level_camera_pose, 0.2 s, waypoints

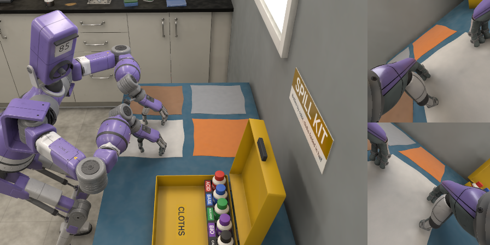R -138 1023 1115, 0 100 0, 100 0 1, 60, tips 15 10 124, 21 84 125, 4 84 125, -12 85 122. L -137 1023 1299, 0 100 0, -100 0 -1, 60, tips 15 -10 124, 21 -84 126, 4 -84 125, -12 -85 122. Base. Camera 1838, 0 62 78, 100 0 0
R466756529500600500600500501060t500500500i500500500m500500500r500500500 L466756575500600500400500499060t500500500i500500500m500500500r500500500 B500500500

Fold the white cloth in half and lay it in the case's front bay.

R466757529500600500600500501060t500502500i500498500m500498501r500497500 L466757575500600500400500498060t500498500i500502500m500502500r500503500 B500501500
